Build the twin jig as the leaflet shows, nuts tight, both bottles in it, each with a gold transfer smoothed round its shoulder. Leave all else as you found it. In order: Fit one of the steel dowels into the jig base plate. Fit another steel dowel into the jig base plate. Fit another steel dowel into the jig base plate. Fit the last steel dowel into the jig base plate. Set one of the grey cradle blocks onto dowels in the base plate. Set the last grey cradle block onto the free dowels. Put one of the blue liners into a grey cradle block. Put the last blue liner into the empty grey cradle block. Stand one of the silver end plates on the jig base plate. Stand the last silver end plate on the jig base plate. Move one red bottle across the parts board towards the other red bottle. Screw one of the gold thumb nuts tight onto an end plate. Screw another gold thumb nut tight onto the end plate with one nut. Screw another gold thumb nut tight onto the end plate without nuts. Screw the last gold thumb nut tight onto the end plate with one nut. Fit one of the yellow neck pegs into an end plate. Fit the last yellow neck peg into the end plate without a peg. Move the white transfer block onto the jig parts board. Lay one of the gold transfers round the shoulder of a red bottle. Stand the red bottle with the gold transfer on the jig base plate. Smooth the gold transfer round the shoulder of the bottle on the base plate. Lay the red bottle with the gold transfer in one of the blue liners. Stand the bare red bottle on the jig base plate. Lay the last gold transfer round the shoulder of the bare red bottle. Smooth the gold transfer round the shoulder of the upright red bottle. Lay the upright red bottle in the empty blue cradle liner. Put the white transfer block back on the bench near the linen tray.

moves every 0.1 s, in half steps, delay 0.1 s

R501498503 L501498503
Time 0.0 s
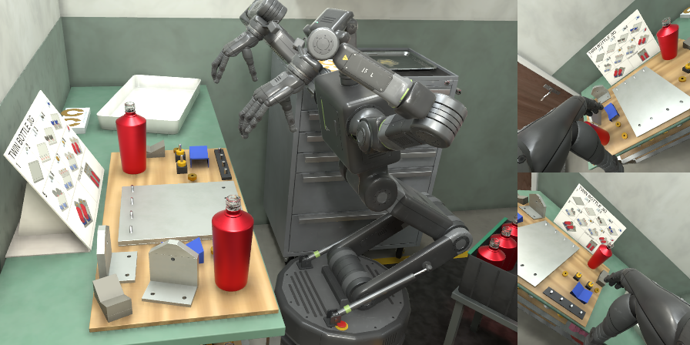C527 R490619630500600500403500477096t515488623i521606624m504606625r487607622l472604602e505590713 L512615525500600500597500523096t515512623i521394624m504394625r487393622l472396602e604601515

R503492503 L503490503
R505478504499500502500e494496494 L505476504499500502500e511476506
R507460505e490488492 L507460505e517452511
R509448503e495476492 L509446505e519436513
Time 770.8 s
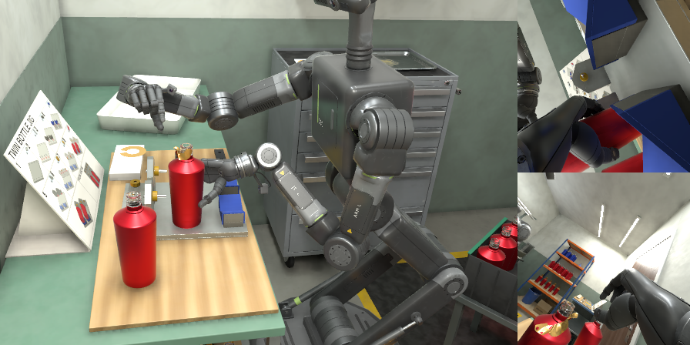C527 R448619539537550422521413455008t515531625i516563626m506544575r490540566l479539560e480645628 L467666532442534426578497437071t519491625i521405626m504405625r487405622l472398604e565691517

L504488499500524500500t500445480m501523497
L505490498502528501500
L505490498501530503500
L505490498499532502500t497445481r501508500
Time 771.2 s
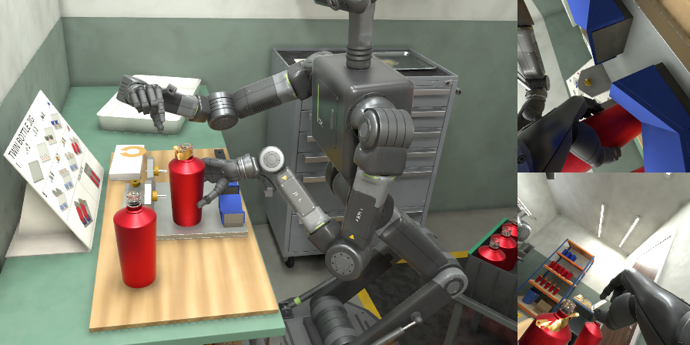C527 R449619539537550422521413455008t515531625i516563626m506544575r490540566l479539560e480644628 L467665532429534439564498423070t520491625i521405626m504405625r488406622l472398604e566690506

L503490499499532502500
L503492497500532500500
L505490498500532500500
L505490498500532500500t497445480
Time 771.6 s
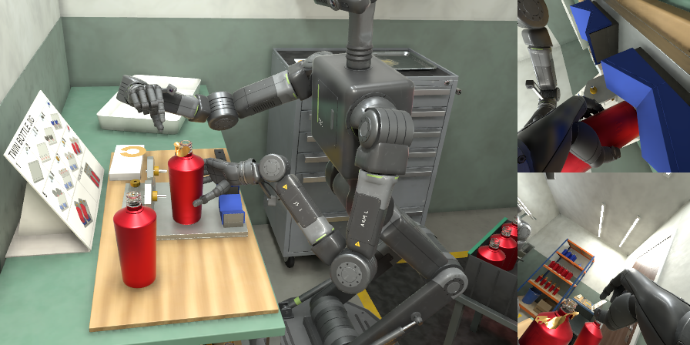C527 R449619539537550422521413455008t515531625i516563626m506544575r490540566l479539560e480644628 L467664533416534458544497410071t519491625i521406626m504405625r488406622l472398604e566686489

L503490497502532501500
L503492497499532502500
L503492499499532502500
L503494499500532500500
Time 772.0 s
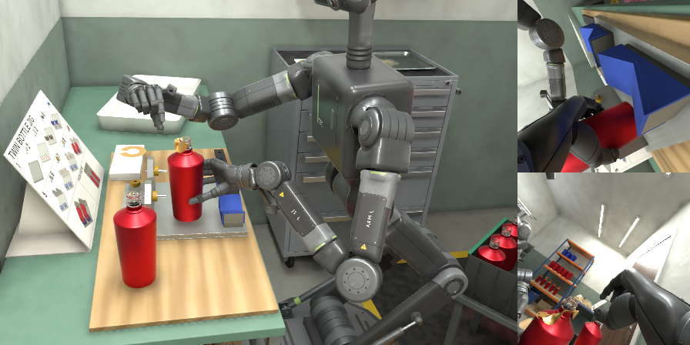C527 R449619539537550422521413455008t515531625i516563626m506544575r490540566l479539560e480644628 L467663533408534479522497402071t516491624i521406626m504405625r488405622l472398604e565678472

L501492498500532500500
L501492496500532500500
L503492497500532500500
L505492498502532501500
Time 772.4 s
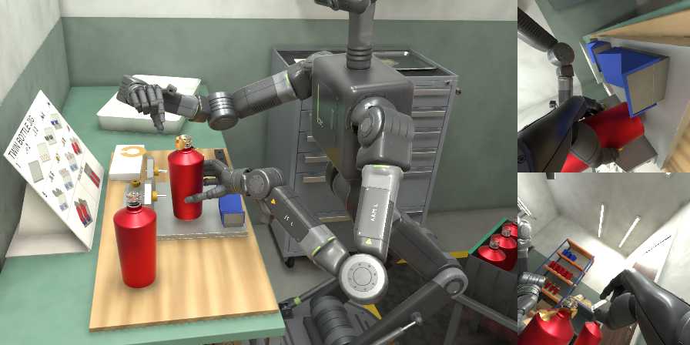C527 R449619539537550422521413455008t515531625i516563626m506544575r490540566l479539560e480644628 L467662533406534501498497400071t516491624i521406626m504405625r488405622l472398604e562664456

L503492499502532501500
L503492499500532500500
L501492498500532500500
L499492496500532500500
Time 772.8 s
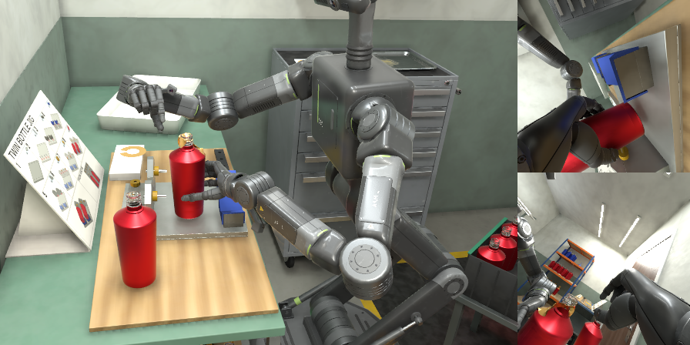C527 R449619539537550422521413455008t515531625i516563626m506544575r490540566l479539560e480645628 L467662533409534523475497403071t515491625i521406626m504405625r488405622l472398604e558647445

L499492496500530500500
L502492501502532501500
L503492503502534501500
L501490503500534500500
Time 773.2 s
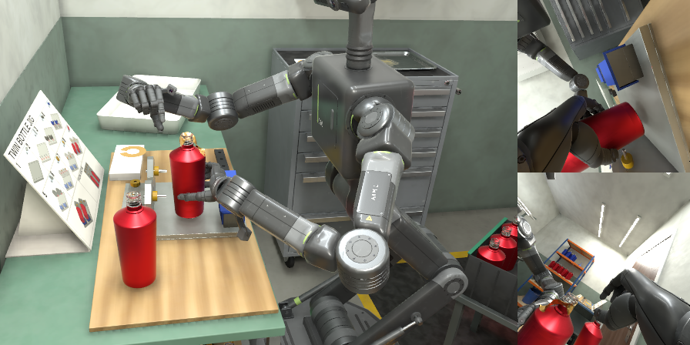C527 R449619539537550422521413455008t515531625i516563626m506544575r490540566l479539560e480645628 L467661533417534543453498412071t515492625i521406626m504405625r488405622l472398604e555646445

L502490501500532500500
L500492500500530500500
L500492500500528500500
L499492502502522501500
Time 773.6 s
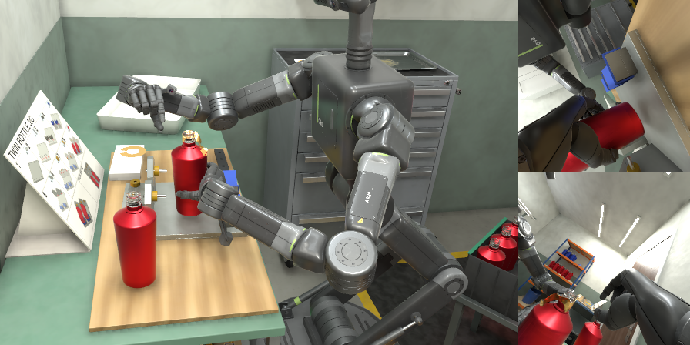C527 R449619539537550422521413455008t515531625i516563626m506544575r490540566l479539560e480645628 L467660534429534561434498425071t515492624i521406626m504405625r488405622l472398604e550649449

L501492503502514501500
L503496503500508500500
hold
L502496501
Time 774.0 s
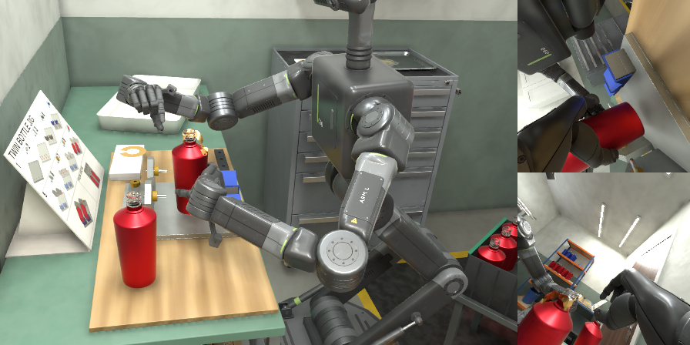C527 R449619539537550422521413455008t515531625i516563626m506544575r490540566l479539560e480645628 L467660534433534566429498430071t515492624i521406626m504405625r488405622l472398604e547649450

hold
hold
hold
hold
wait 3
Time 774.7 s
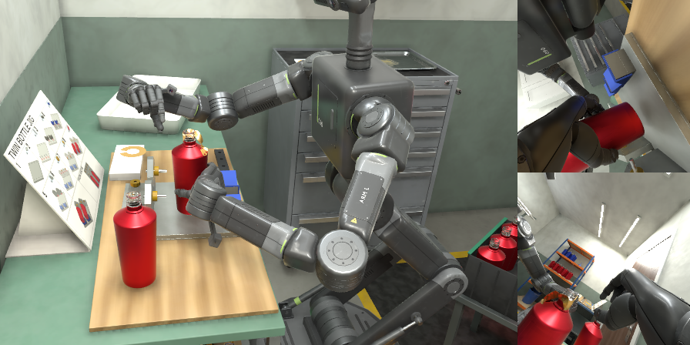C527 R449619539537550422521413455008t515531625i516563626m506544575r490540566l479539560e480645628 L467660534433534566429498430071t515492624i521406626m504405625r488405622l472398604e547649450

L503496503
hold
hold
L501494503
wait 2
R505504510 L504508501
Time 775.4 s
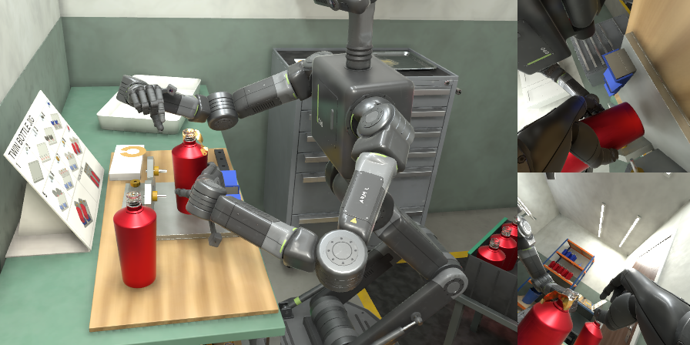C527 R449619539537550422521413455008t515531625i516563626m506544575r490540566l479539560e480645628 L467660534433534566429498430071t515492624i521406626m504405625r488405622l472398604e547649450

R510512519498498499500 L504518501t502445481m501523498r500509500
R511516521496498499500 L503524503
R511514521496498499500 L501520503
R511516521496498499500 L501516503e499502502
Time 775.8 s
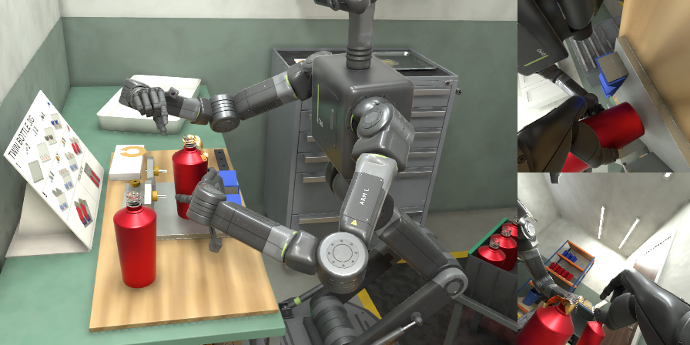C527 R450622542539548421521412457008t515531625i516563626m506544575r490540566l479539560e482648631 L467665534433534566429498430071t516491625i522406626m505405625r488405621l472398604e548652451

R511516521496498499500 L502508501
R511516521496500499500 L502502501
R511514521496500499500
R511514521496498499500
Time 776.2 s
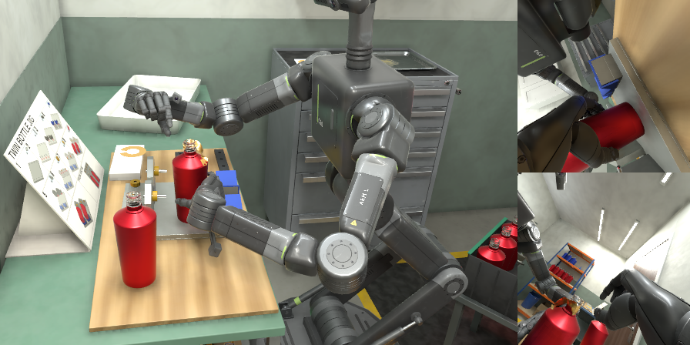C527 R452626547539546420520411459008t515531625i516563626m506544575r490540566l479539560e485652634 L467667534433534566429498430071t516491625i522406626m505405625r488405621l472398604e548651451

R510514521496498499500e509510516
R510516521
R511516521496498499500
R511516521
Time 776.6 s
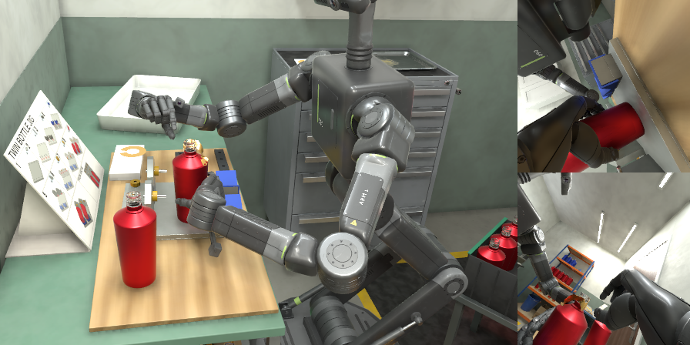C527 R454630551541543420520410462008t515531625i516563626m506544575r490540566l479539560e487655637 L467667534433534566429498430071t516491625i522406626m505405625r488405621l472398604e548651451

R512516519496498499500
R512514519
R510514519496498499500
hold
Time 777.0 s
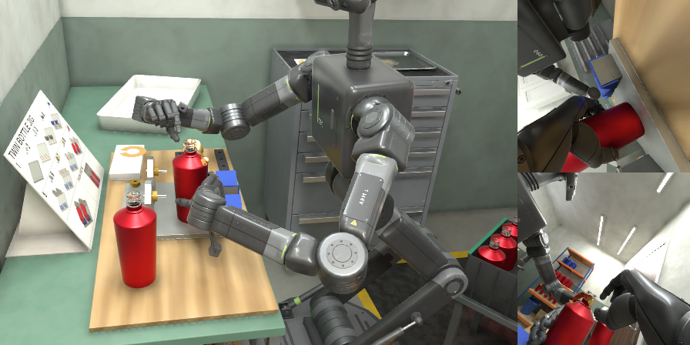C527 R456633555542541419520409464008t515531625i516563626m506544575r490540566l479539560e490658640 L467667534433534566429498430071t516491625i522406626m505405625r488404621l472398604e548651451

R502502505
hold
hold
Re496492511
Re490478526
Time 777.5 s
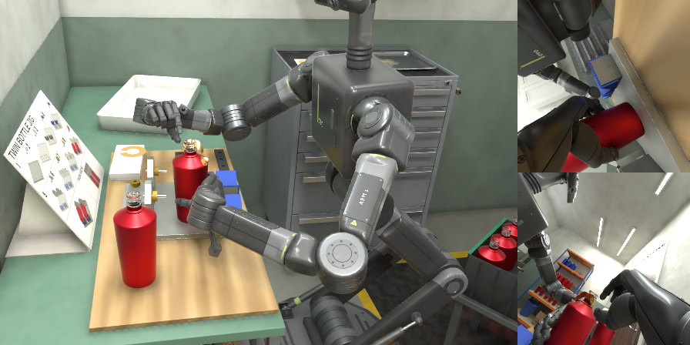C527 R456634555543540419519408465008t515531625i516563626m506544575r490540566l479539560e490658641 L467667534433534566429498430071t515491625i522406626m505405625r488404621l472398604e548652451

Re487468536
Re486464533 Lt503445480r500510501
R502498501e487462531
Re487462529
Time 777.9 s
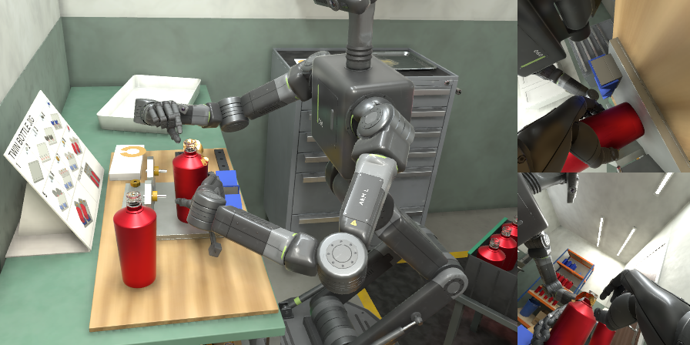C527 R456634555543540419519409465008t515531625i516563626m506544575r490540566l479539560e487651648 L467667534433534566429498430071t516491625i522406626m505405625r488404621l472398604e548652451

Re487462525
Re489466519
hold
hold
